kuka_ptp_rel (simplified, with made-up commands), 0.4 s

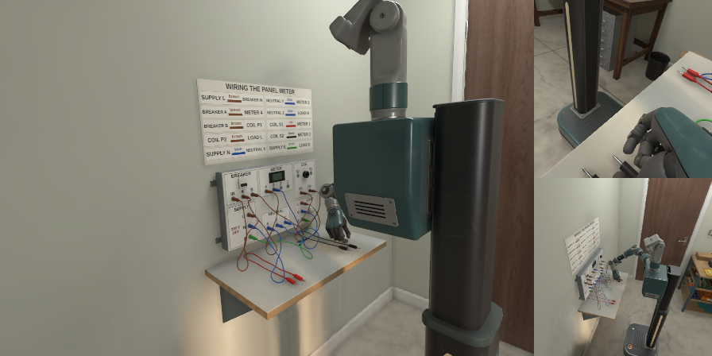R joints 82 61 -116 81 -55 83 86, 375 -331 36, -37 -21 -91, -37 93 -6, 11, tips 18 28 106, 18 66 108, 6 43 74, -10 40 66, -21 39 60. Torso joints 720. Base. Camera -235 580 474, 76 -63 -15, -64 -76 -6

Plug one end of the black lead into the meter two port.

PTP_REL {A1 -3.29, A2 -1.28, A3 1.14, A4 -7.91, A5 8.16, A6 2.19, A7 2.76}
GRIP(11.2)
